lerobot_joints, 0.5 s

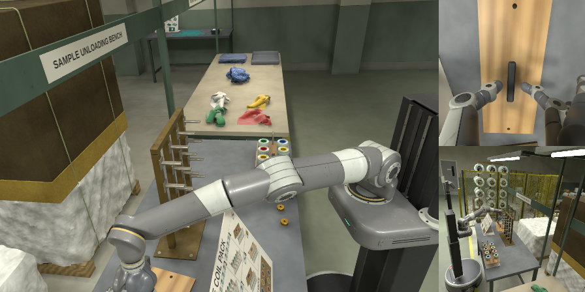R joints -26 72 -32 42 16 81 3, 809 224 68, 6 12 -99, 91 -42 0, 36, tips 0 -31 176, 30 124 157, 0 29 178, -30 122 159. Torso joints 761. Base. Camera 591 766 902, -5 -87 -50, -99 9 -5
{"j1.pos": -25.5, "j2.pos": 72.4, "j3.pos": -32.2, "j4.pos": 41.6, "j5.pos": 16.4, "j6.pos": 80.8, "j7.pos": 2.8, "grip.pos": 24, "thumb_x.pos": 0.0, "thumb_y.pos": -31.0, "thumb_z.pos": 175.8, "index_x.pos": 30.3, "index_y.pos": 124.4, "index_z.pos": 156.9, "middle_x.pos": 0.0, "middle_y.pos": 28.6, "middle_z.pos": 178.0, "ring_x.pos": -30.3, "ring_y.pos": 122.1, "ring_z.pos": 159.3, "t1.pos": 761.2, "forward.pos": 0.0, "left.pos": 0.0, "turn_left.pos": 0.0}

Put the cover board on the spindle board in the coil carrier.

{"j1.pos": -25.2, "j2.pos": 74.4, "j3.pos": -31.3, "j4.pos": 41.6, "j5.pos": 17.4, "j6.pos": 78.3, "j7.pos": 3.4, "grip.pos": 24, "thumb_x.pos": 0.0, "thumb_y.pos": -31.0, "thumb_z.pos": 175.9, "index_x.pos": 30.3, "index_y.pos": 124.4, "index_z.pos": 156.9, "middle_x.pos": 0.0, "middle_y.pos": 28.8, "middle_z.pos": 178.5, "ring_x.pos": -30.3, "ring_y.pos": 126.0, "ring_z.pos": 155.5, "t1.pos": 761.2, "forward.pos": 0.2, "left.pos": 0.0, "turn_left.pos": 0.0}
